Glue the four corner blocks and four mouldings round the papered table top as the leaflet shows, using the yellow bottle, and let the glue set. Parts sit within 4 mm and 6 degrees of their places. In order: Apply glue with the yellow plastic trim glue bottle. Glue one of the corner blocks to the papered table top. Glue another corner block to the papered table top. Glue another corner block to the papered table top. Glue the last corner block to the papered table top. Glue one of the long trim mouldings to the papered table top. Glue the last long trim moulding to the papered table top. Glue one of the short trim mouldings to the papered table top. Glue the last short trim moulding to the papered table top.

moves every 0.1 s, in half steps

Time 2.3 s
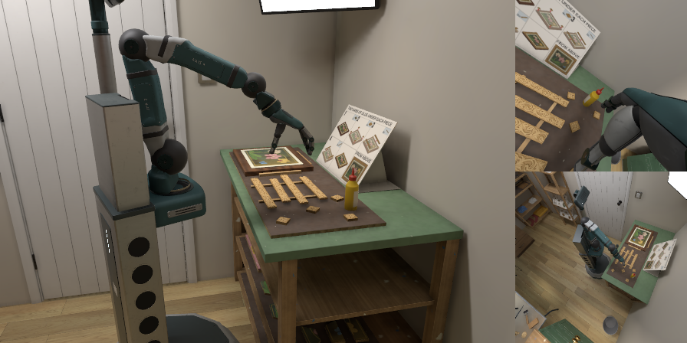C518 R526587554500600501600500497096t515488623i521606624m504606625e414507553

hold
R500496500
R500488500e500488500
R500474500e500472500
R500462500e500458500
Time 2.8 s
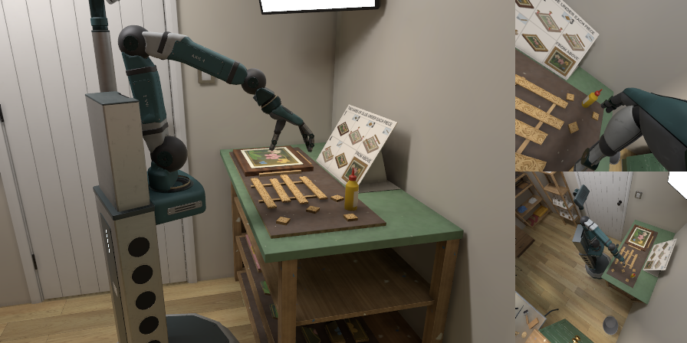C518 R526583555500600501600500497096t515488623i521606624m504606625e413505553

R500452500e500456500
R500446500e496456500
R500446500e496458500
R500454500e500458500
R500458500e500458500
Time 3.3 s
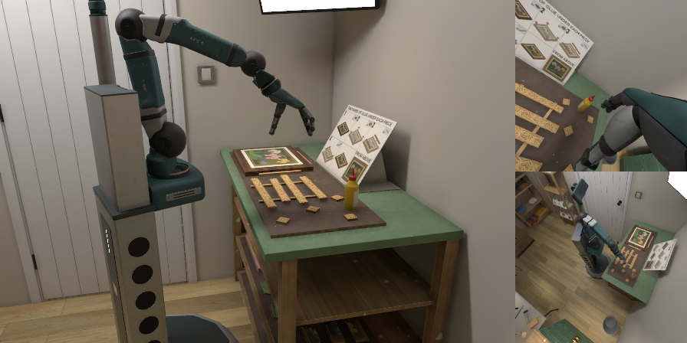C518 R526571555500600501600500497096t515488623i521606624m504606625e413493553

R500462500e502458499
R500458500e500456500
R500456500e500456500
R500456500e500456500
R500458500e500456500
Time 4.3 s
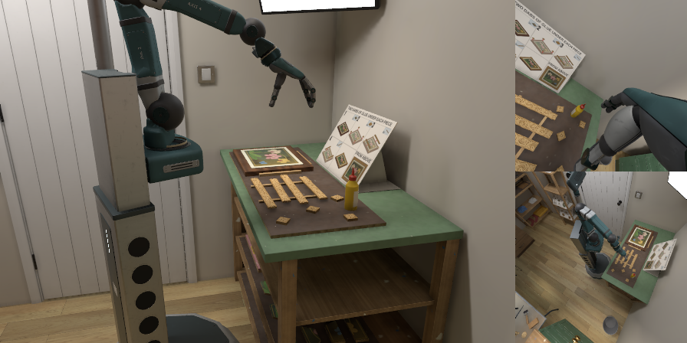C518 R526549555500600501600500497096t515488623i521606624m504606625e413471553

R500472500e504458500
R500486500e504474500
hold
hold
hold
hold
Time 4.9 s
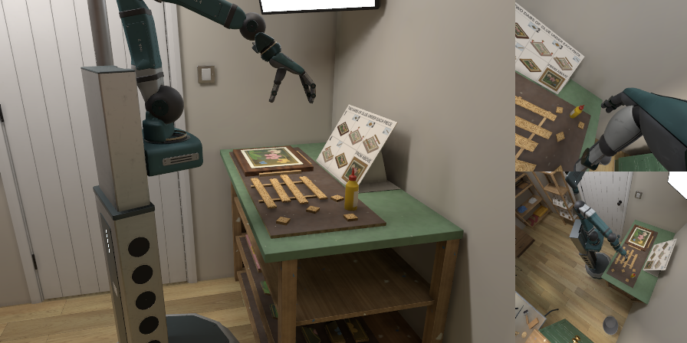C518 R526546555500600501600500497096t515488623i521606624m504606625e414466553

hold
B500500498
B500500492
B500500485
B500500477
B500500469
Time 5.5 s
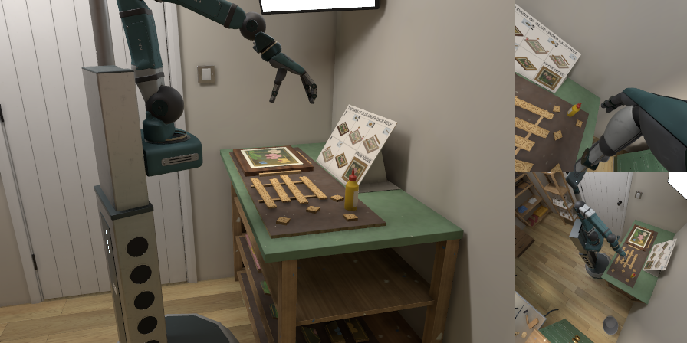C518 R527546552500600501600500495096t515488623i521606624m504606625e414466553

R501500497 B500500462
B500500456
B500500449
B500500443
B500500437
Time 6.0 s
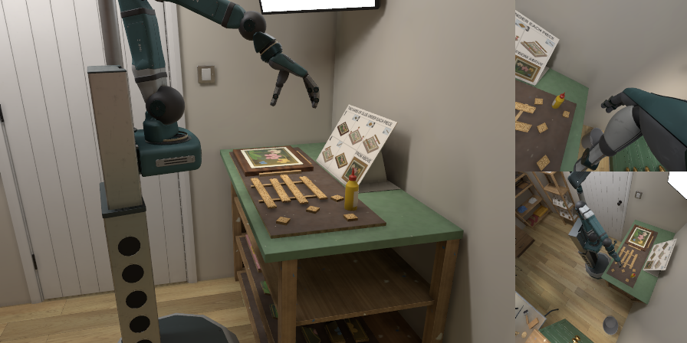C518 R526546532500600500597500477096t515488623i521606624m504606625e415466553

B500500433
R499498498 B500500427
B500500424
B500500419
B500500417
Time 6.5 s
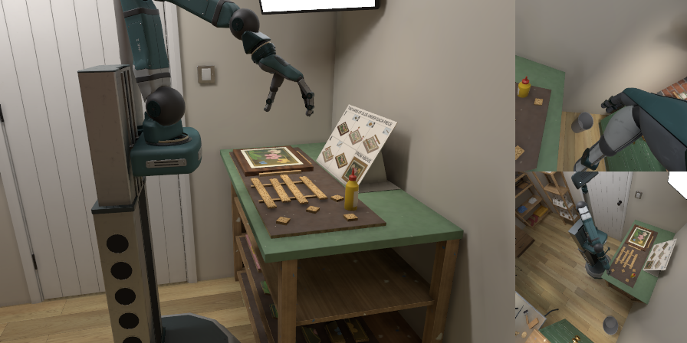C518 R520546508500600500590500456096t515488623i521606624m504606625e418466554

B500500414
B500500412
B500500410
B500500410
B500500410
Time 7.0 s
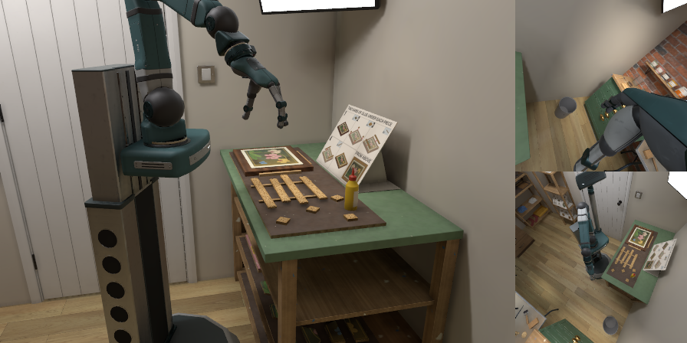C518 R502546475500600500569500428096t515488623i521606624m504606625e421466553

B500500411
B500500412
B500500414
B500500417
B500500419
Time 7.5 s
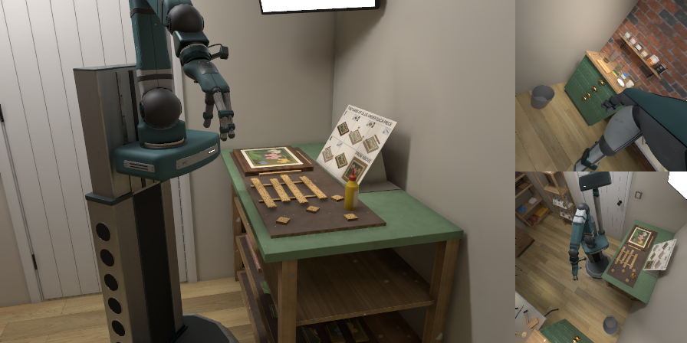C518 R477546453500600500544500410096t515488623i521606624m504606625e423466552

B500500424
B500500429
B500500433
B500500438
R500500500 B500500444
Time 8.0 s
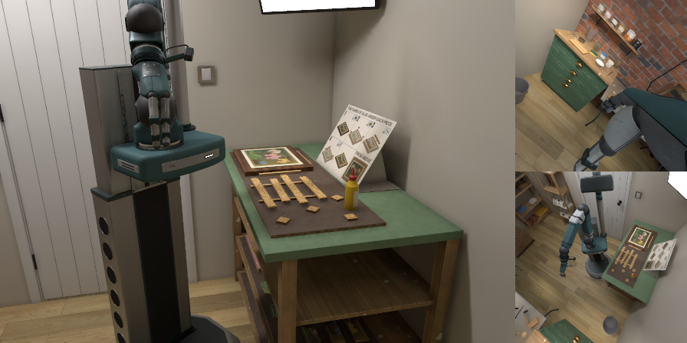C518 R452546441500600500520500402096t515488623i521606624m504606625e425466550

B500500450
B500500456
R500500500 B500500464
B500500471
B500500478
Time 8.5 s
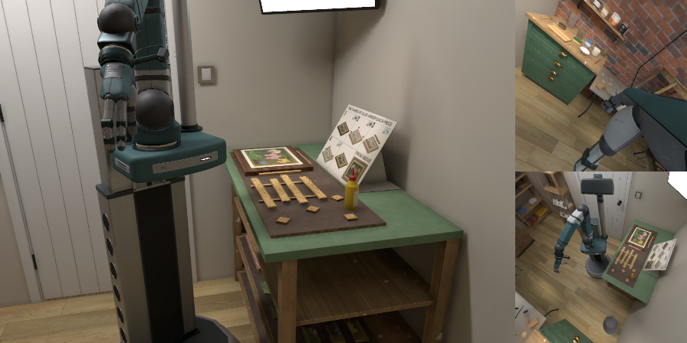C518 R438546437500600500507500400096t515488623i521606624m504606625e426466549

R500500500 B500500486
B500500493
B495500498
R500500500 B486500500
B474500501
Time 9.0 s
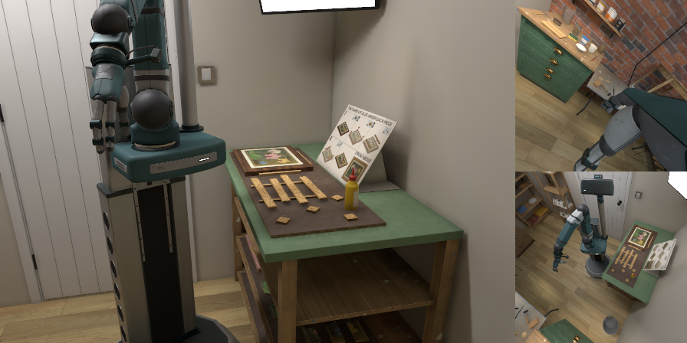C518 R433546437500600500503500400096t515488623i521606624m504606625e424466551

B462500501
B451500500
B443500500
B437500500
B432500500
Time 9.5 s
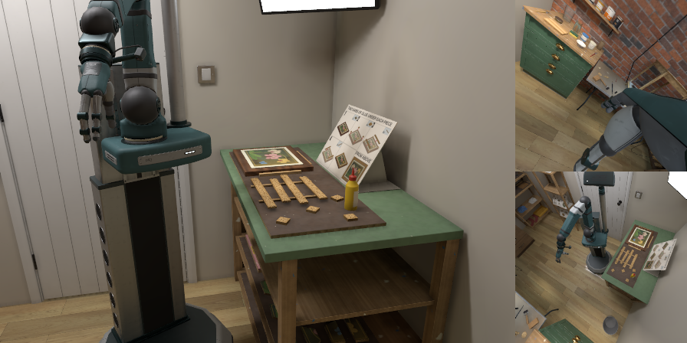C518 R418546458500600500503500400096t515488623i521606624m504606625e410466571

B429500499
B431500499
B433500499
B438500499
B446500499
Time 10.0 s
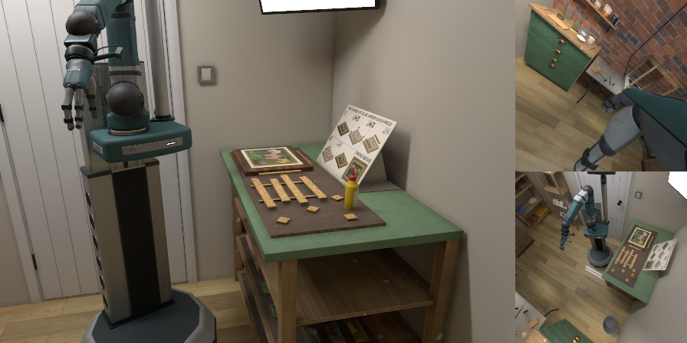C518 R397546486501600500503500400096t515488623i521606624m504606625e389466599

B455500500
B465500500
B477500500
B489500500
B498500504
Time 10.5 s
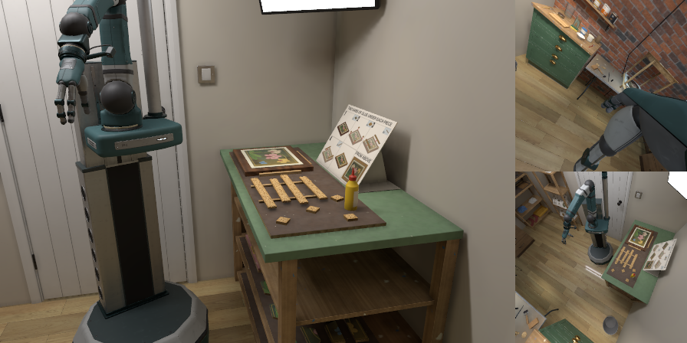C518 R388546500501600500503500400096t515488623i521606624m504606625e380466612

B501500511
B501500520
R499498503 B500500529
R501500502 B500500537
B500500545
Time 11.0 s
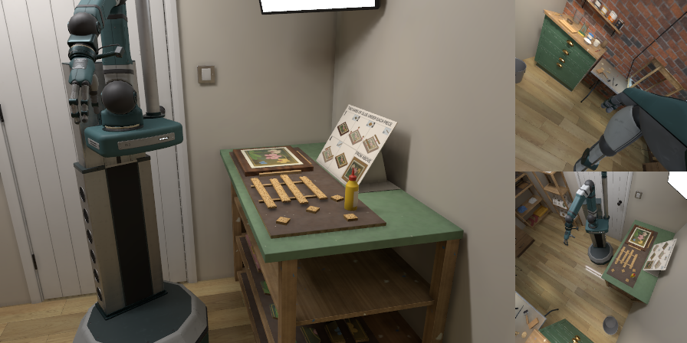C518 R396546501501600500511500401096t515488623i521606624m504606625e380466612

B500500552
B500500559
B500500566
B500500571
R503500501 B500500576
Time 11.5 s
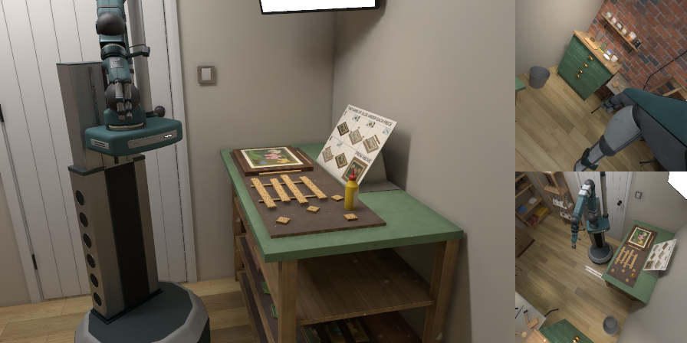C518 R419546508501600500532500405096t515488623i521606624m504606625e379466614

B500500580
B500500584
B500500586
B500500587
B500500588
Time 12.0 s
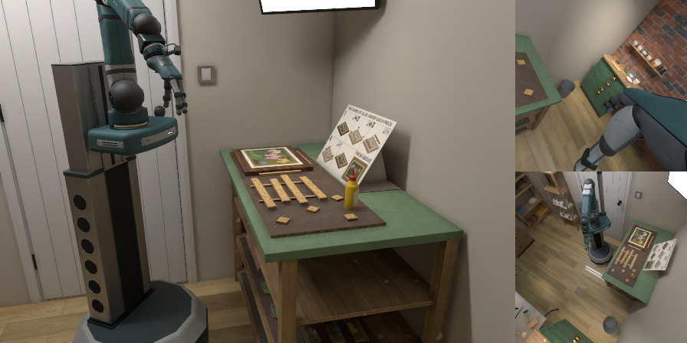C518 R446546526501600501558500419096t515488623i521606624m504606625e376466615

B500500589
B500500587
B500500585
B500500583
B500500578
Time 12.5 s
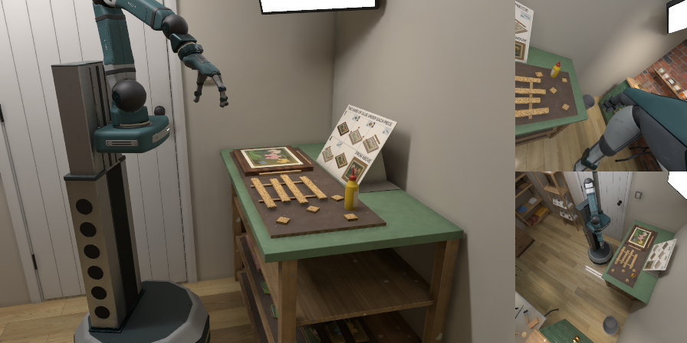C518 R467546553500600501580500440096t515488623i521606624m504606625e374466616

B500500574
B500500568
B500500563
B500500556
B500500549
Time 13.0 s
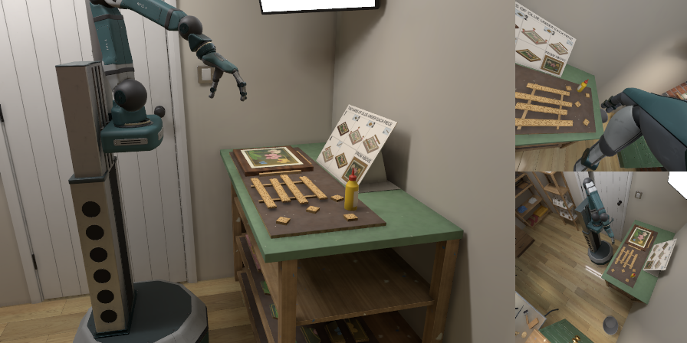C518 R477546577500600501592500461096t515488623i521606624m504606625e371466616

R499500498 B500500541
B500500533
B500500525
B500500516
R502500499
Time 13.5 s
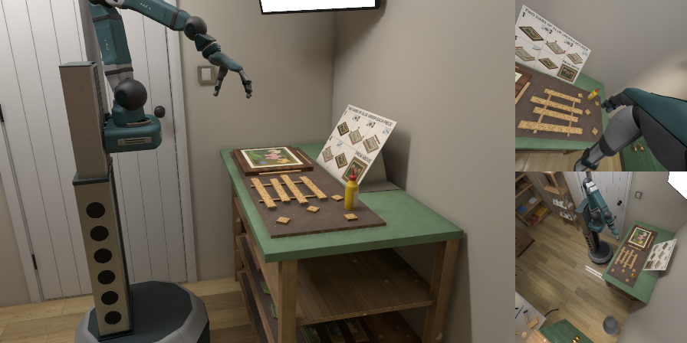C518 R480546588500600501596500471096t515488623i521606624m504606625e370466616

hold
hold
hold
R515514489504510494500
R533532480507520486500t500507502i500496501m500498500
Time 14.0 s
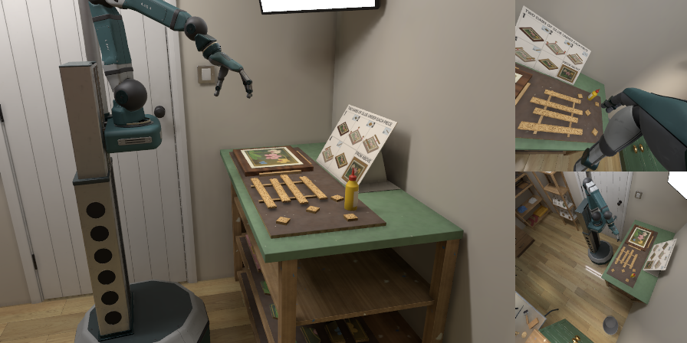C518 R480546588500600501596500471096t515488623i521606624m504606625e372465616

R555552466515530479500t500501500i500499500m500499500
R567564457519536473500t500511503i500493502m500495501
R575574452521540468500t500498500i500501500m500499500
R580578448523540462500
R583580449525540462500
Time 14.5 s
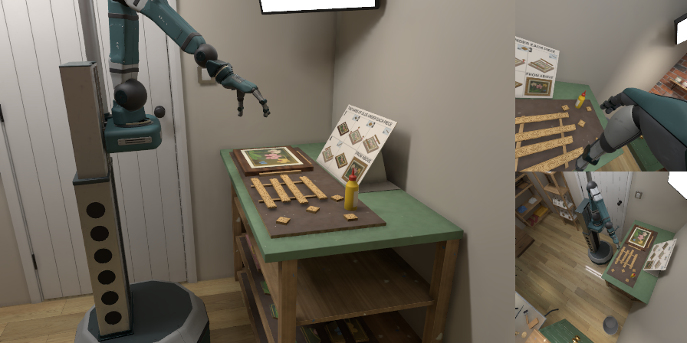C518 R499563578527595514579486440096t515492624i521603625m504604626e394464609

R582582447526538459500
R584584446528536458500
R584586446530534457500
R584586446530530457500
R584588446529528456500
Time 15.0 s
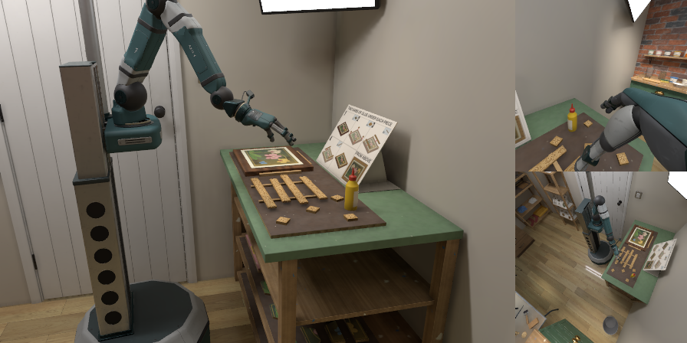C518 R520581567559578522554482417096t515490623i521604625m504604625e428477594

R584588446531526455500
R584588446533524454500
R584588446534520456500
R585588448532516457500
R583586460528512463500
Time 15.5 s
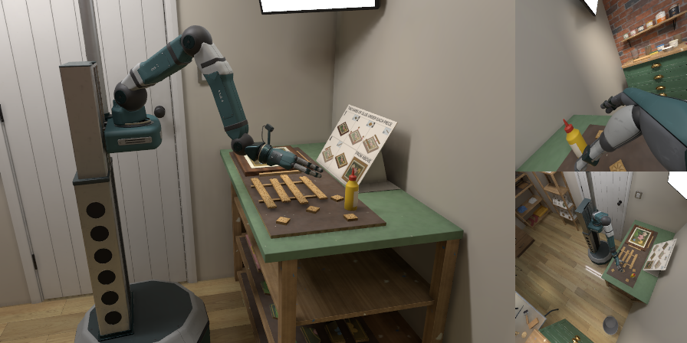C518 R545604553589539524529494404096t515490623i521604625m504604625e455508582

R577578473523506471500
R560560488513502484500
R541540500503498492500
R520520502
hold
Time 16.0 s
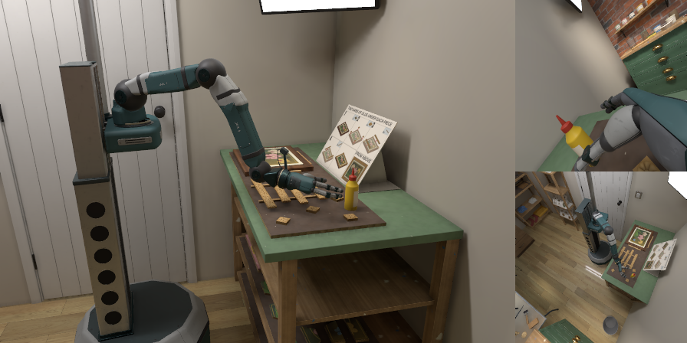C518 R559617551593524526527500404096t515490623i521604625m504604625e463530580

hold
hold
hold
hold
R522512506500498500500t500506501i500490500m500490500
R544524512500496500500
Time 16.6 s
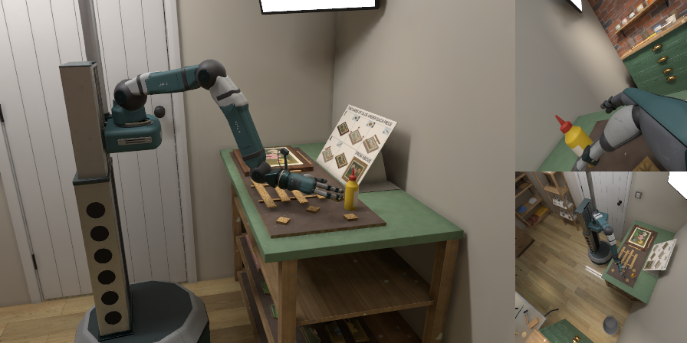C518 R560618551593524527527500404096t515491624i521601626m504603625e464531580

R561532518501494502500i500495500m500495500
R567528520500494500500i500499500m500497500
R560522519500494500500
R545518514500496500500t500498500i500499500m500500499
R525508507t500505501i500494501m500497500
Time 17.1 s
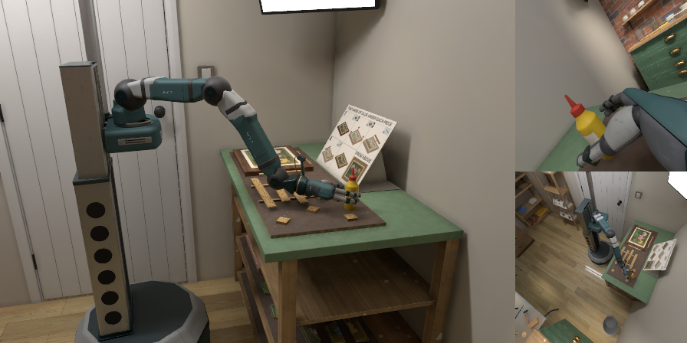C518 R574624556592524531532500405083t515497625i521594626m504595625e467544584

Rt500502499i500499500m500499500
Rt500502499
hold
R500500500t500502499i500497499m500495500
Rt500505500
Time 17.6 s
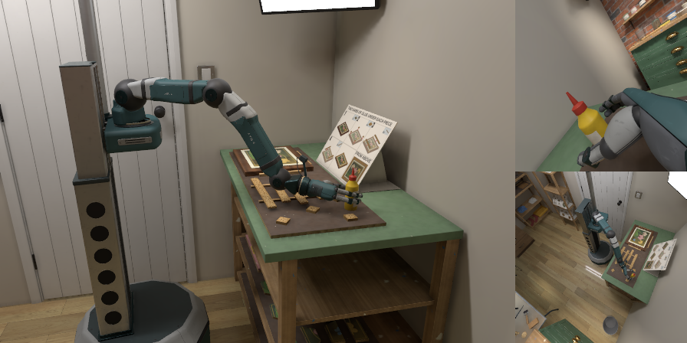C518 R576625556592524532533500405080t515498624i521593626m504593625e467545584

Ri500496500m500495500
Rt500506500i500494500m500495500
Rt500505500i500494500m500495500
Rt500505500i500495500m500495500
Rt500505500i500494500m500495500
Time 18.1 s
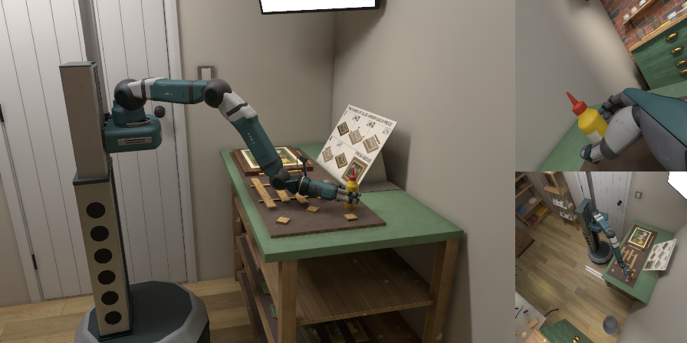C518 R576625556592524532533500405063t515506624i521584625m504584625e467545584

Rt500505500i500495500m500495500
Rt500505500i500495500m500495500
Rt500505500i500495500m500495500
Rt500505500i500495500m500495500
Rt500504500i500495500m500495500
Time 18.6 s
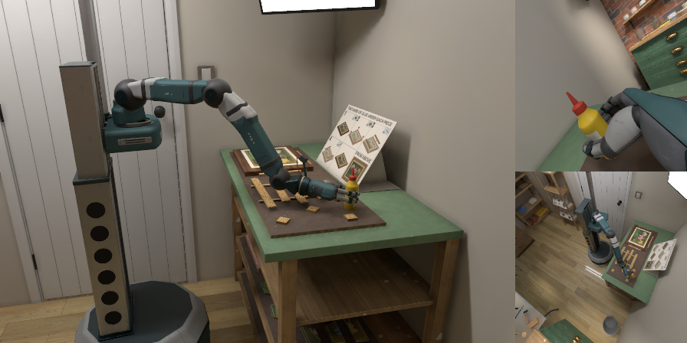C518 R576625556592524532533500405048t515514624i521576625m504577625e467545584

Rt500504500i500495500m500495500
Rt500504500i500496500m500495500
Rt500504500i500496500m500495500
Rt500504500i500495500m500495500
Rt500506499i500497499m500498499
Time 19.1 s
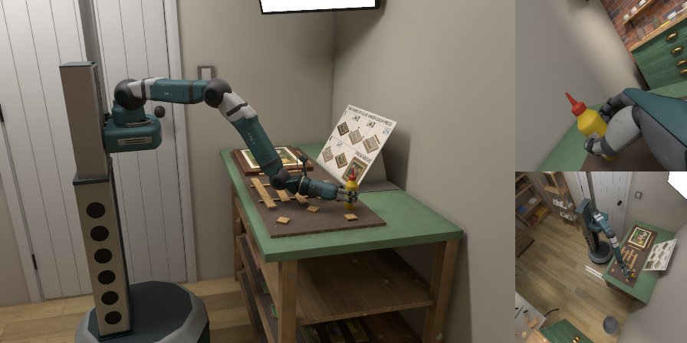C518 R576625556592524532533500405039t515517625i521571625m504571626e467545584

Rt501521496i500488497m500494498
Rt503535489i499480493m500490496
Rt503539487i499477493m500488496
Rt504539486i499475491m500486495
hold
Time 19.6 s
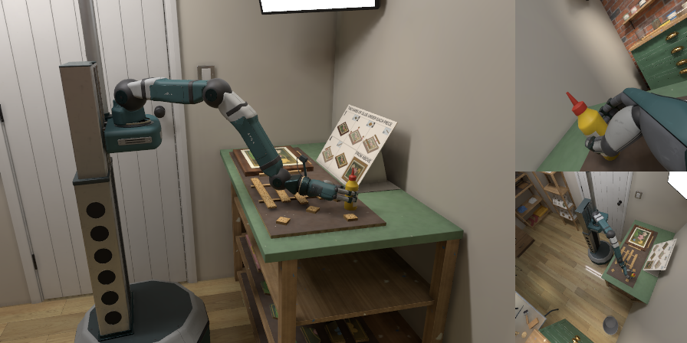C518 R576625556592524532533500405035t515520624i521570625m504570625e467545584

hold
hold
R499474503
R495446509496498502500
R478424531481494506500
R459424558466488512500
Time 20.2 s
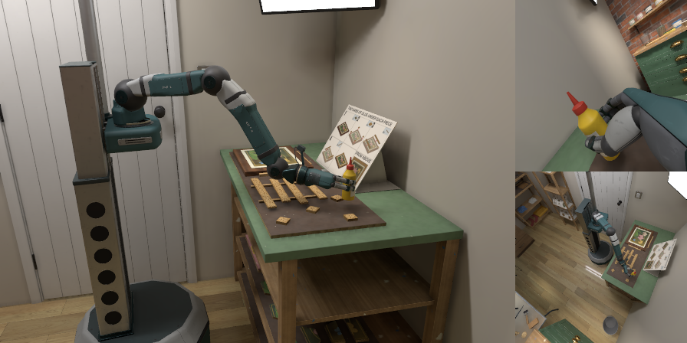C518 R573614560590530532536493407035t516520624i521570625m504570625e466535585

R445434581455482516500
R439448594449478517500
R437458599446476516500
R438460601443474515500
R442466602445474514500
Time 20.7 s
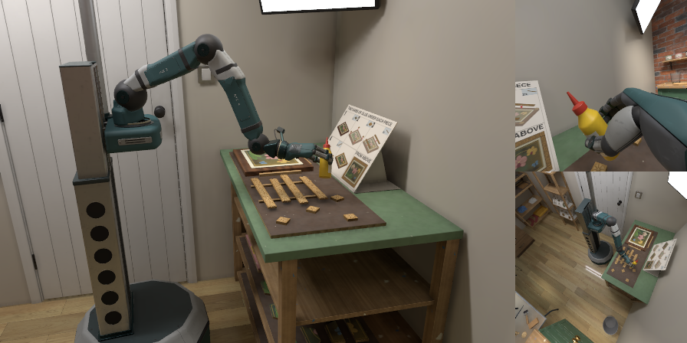C518 R557603582578556528555460427035t516520624i521570625m504570625e460511594

R446472600445472514500
R452480600444472512500t503538486m501486495
R456486598445470509500
R458492597445470508500
R460496597444470506500
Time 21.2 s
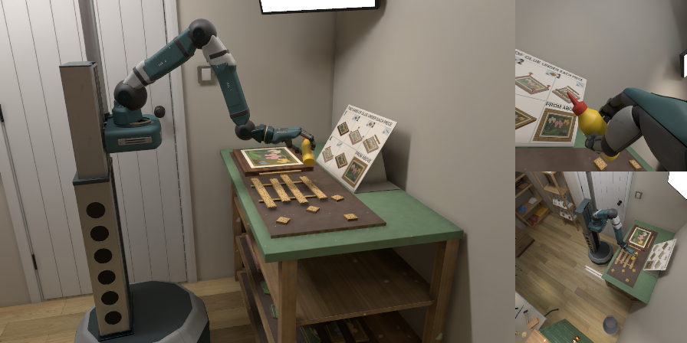C518 R545600603568572516571441463035t515520624i521570625m504570625e455499605

R461498594446470505500
R461500594447468502500
R458500593446468500500
R457500591446468500500
R457500589447468498500
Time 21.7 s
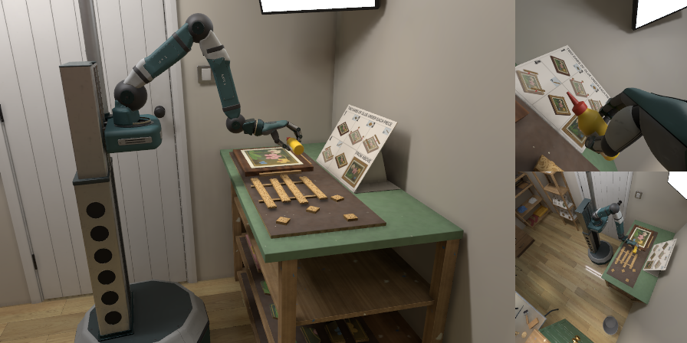C518 R534600626565576496575437519035t515520624i521570625m504570625e451494616

R455500585448468495500
R451502581448468493500
R449502575448468493500
R445502570449468491500
R440502565448468489500
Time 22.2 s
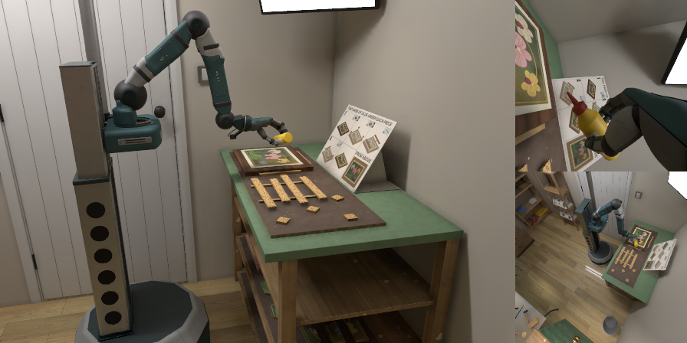C518 R521600644573565481559452565035t515520624i521570625m504570625e447491626

R437504563449468486500
R438504560449468486500
R437506558451468486500
R437504556452468483500
R436504554453468480500
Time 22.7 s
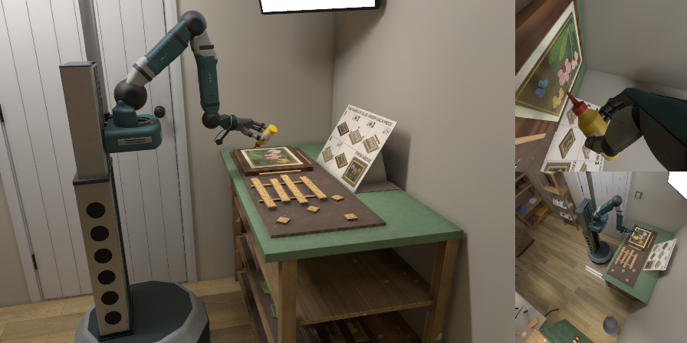C518 R505600658587545479532482593035t516520624i521570625m504570625e443490636

R440506553452466478500
R441510550454468478500
R447518545461472479500
R465530530475480486500
R483540516487490495500
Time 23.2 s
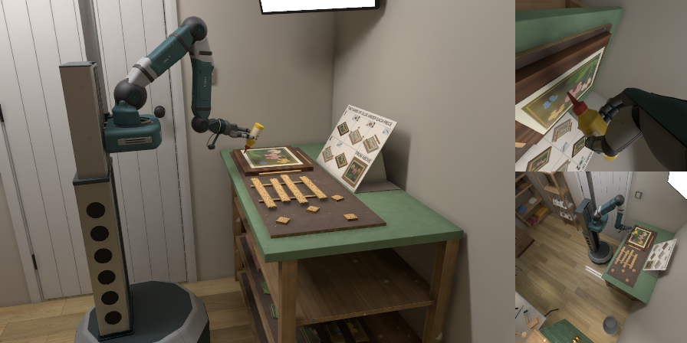C518 R494604669596525489509510599035t516520624i521570625m504570625e442495646

R496530506
hold
hold
hold
hold
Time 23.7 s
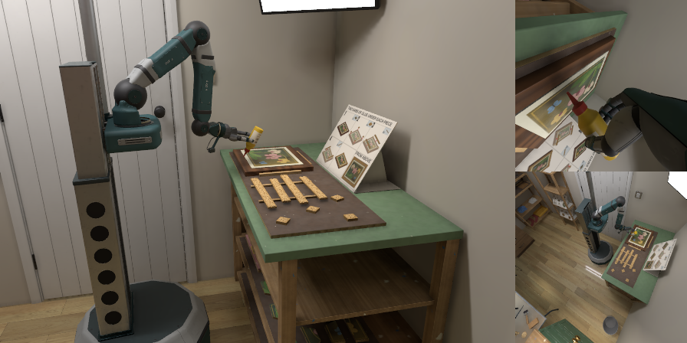C518 R493607669596525490508511599035t516520624i521570625m504570625e444498648

R499518498499500498500
R499538498t502538486i499475492
R500544500497498499500
R499532503
R496504510
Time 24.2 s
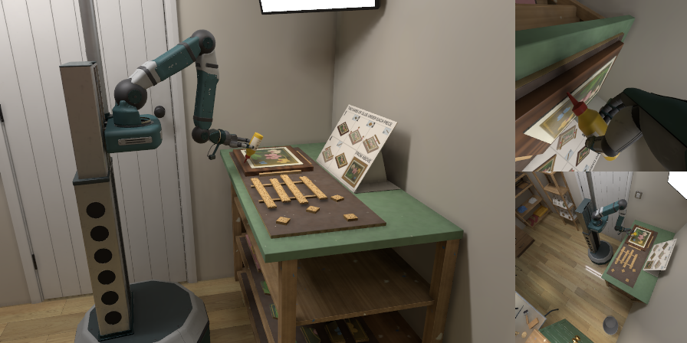C518 R493614669597523490507512599035t515520624i520570625m504570625e449506651

R494480526500494500500
R489476558500486500500
R482488587500480500500
R478498604500478500500
R475500608500478500500
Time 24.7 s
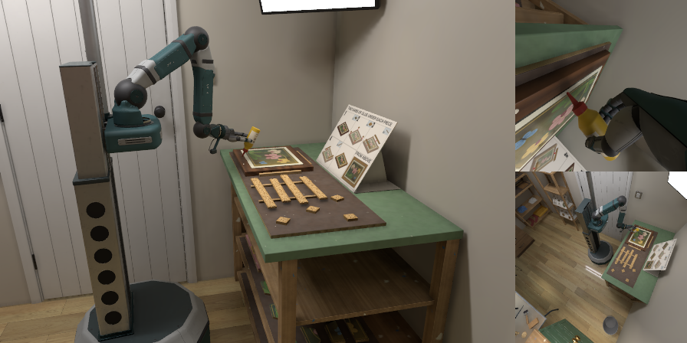C518 R490611688597523504493512599035t515520624i520570625m504570625e442503657

R474500606500478500500
R476502599500480500500
R482514572500486500500
R488522539500492500500
R492506523
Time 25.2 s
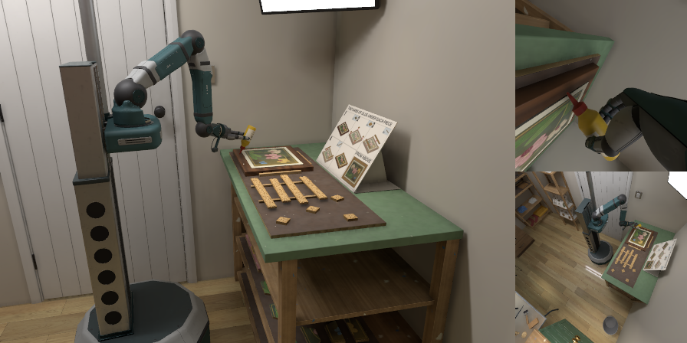C518 R486614706596523515482513598035t515520624i520570625m504570625e437506665

R490482523500496500500
R483478548500490500500
R476488574500486500500
R475500588500484500500
R476504583501486502500
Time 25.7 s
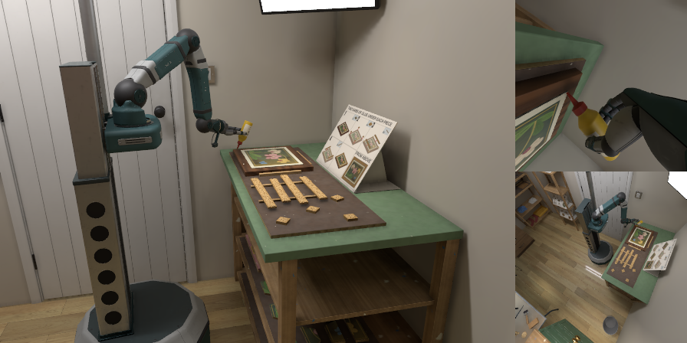C518 R481612723594523524472513595035t515520624i520570625m504570625e431505669

R482514557501490502500
R491522530
R500510515
R505490517
R507494517
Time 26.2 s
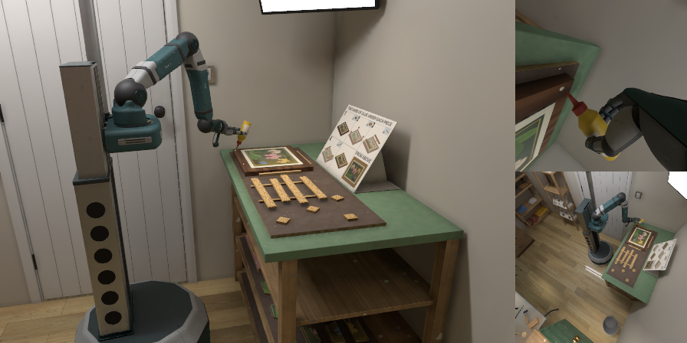C518 R481613730593523527469512594035t515520624i520570625m504570625e430507672

R507508512
R514500507
R523478504500502500500
R552474505502506499500
R577486508500510500500
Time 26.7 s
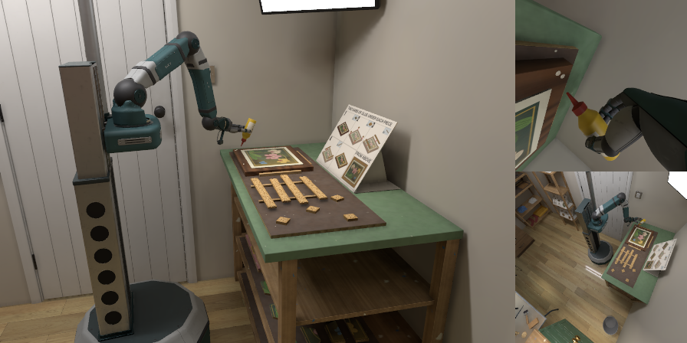C518 R489611732594523524472512595035t515520624i520570625m504570625e431507671

R579496509500510500500
R561496505500508500500
R530496500
R511498500
hold
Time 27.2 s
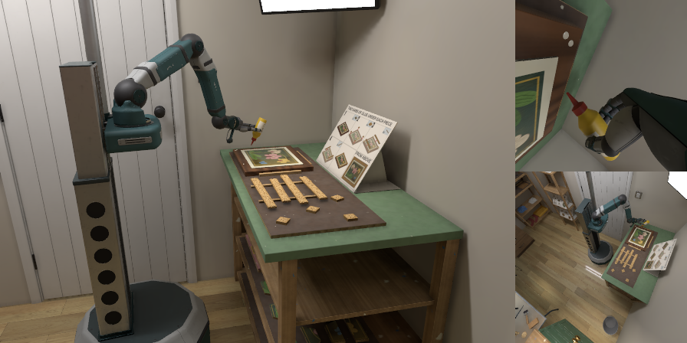C518 R499611733595523520477512597035t515520624i520570625m504570625e435509669

hold
R501508502
R500518504
R500524504
R501520502
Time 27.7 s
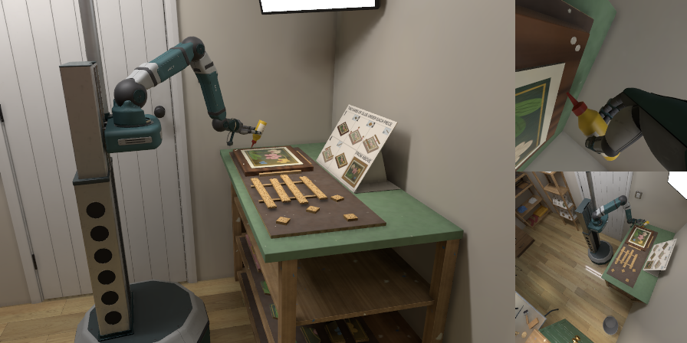C518 R499614734595523520477512596035t515520624i520570625m504570625e436512670

R513496501
R530476505500504500500
R563476511500506500500
R594490518500510500500
R610500520500510500500
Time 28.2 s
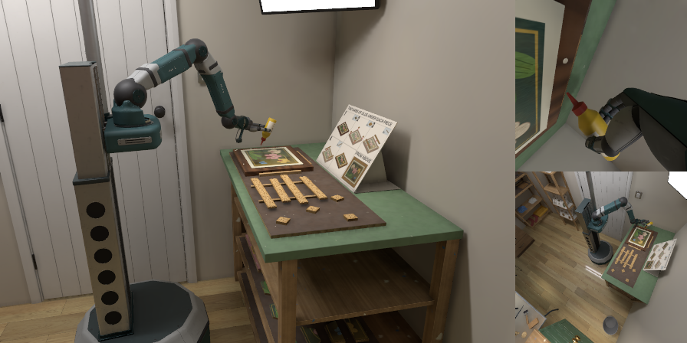C518 R511611736596523516481512597035t515520624i520570625m504570625e439514669

R607502519500510500500
R574514513500506500500
R541524509500504500500
R526508506
R533480508500502500500
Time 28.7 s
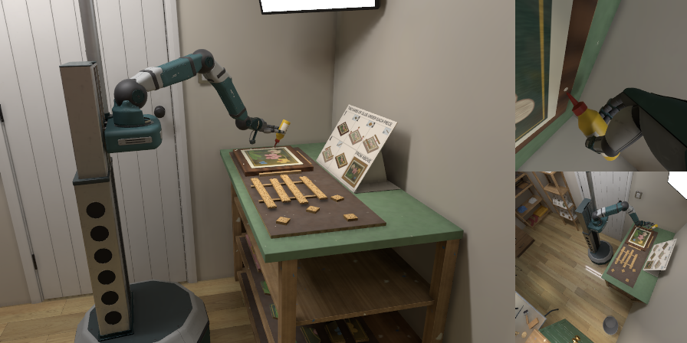C518 R530614739597523510487512598035t515520624i520570625m504570625e445524669

R563474515500504500500
R585492523500506500500
R573516520
R543526510500504500500
R520510501t501538486m500486496
